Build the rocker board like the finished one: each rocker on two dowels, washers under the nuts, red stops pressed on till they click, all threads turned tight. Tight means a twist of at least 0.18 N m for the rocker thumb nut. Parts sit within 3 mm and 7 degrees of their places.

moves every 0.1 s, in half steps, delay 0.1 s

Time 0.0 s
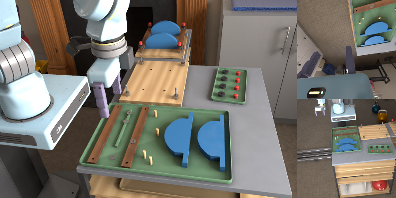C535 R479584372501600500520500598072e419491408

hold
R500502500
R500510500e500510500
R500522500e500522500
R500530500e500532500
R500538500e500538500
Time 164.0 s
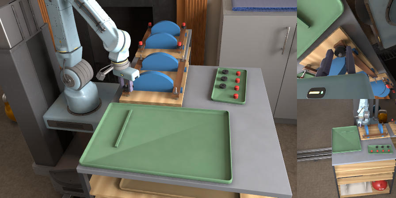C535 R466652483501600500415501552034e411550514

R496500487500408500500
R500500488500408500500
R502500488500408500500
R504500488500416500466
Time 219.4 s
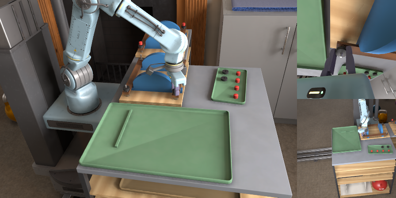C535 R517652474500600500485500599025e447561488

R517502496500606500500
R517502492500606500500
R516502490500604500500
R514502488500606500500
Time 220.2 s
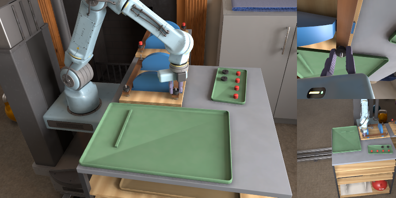C535 R521652472500600500600500508025e453562495

R499502482498612500500
R494502483500612500500e507500509
R492502485500610500500e505500511
R490502486500610500500e504500515
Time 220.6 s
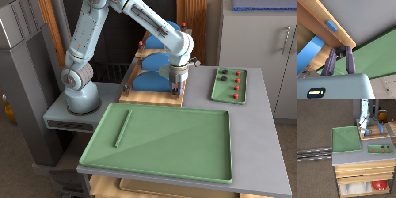C535 R521652469501600500573500431025e455562499

R488502488500612500500
R487502492500598500500
R491502495500554502500
R495502495500518502510
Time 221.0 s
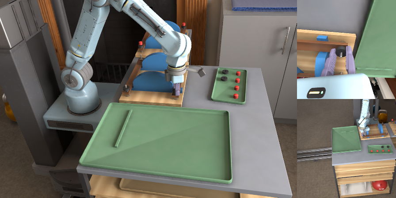C535 R519652468501600500507500400025e456562503

R497502495500502500509
R501502496500486500500
R508500499500444502500
R512500500500406502500
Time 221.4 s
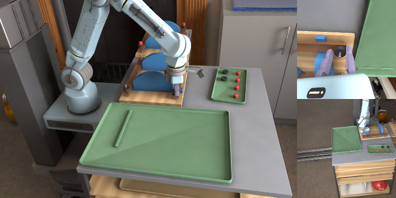C535 R519652467501600500513500401034e456562503

R514498504500390500500
R513498508500388500500
R510500512500388500500
R506500513500388500500
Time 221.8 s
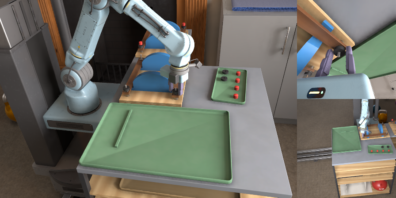C535 R521652469500600500581500442034e456562499

R504500515500388500500
R502500514500390500500e489498478
R498500514500390500500
R494500513500390500500
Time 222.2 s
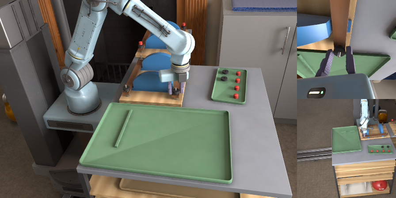C535 R522652472501600500597500523034e454562495

R492500515500390500500
R488500510500390500500
R487500508500392500500
R487500506500394500500
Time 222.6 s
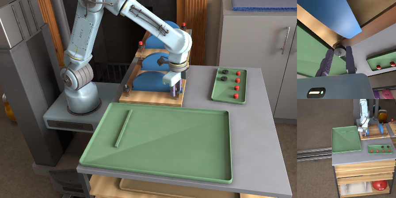C535 R520652474501600500548500588034e451561492

R488500502500394500500
R486500500500394500500
R484500496500394500500
R487500494500396500500e482502473
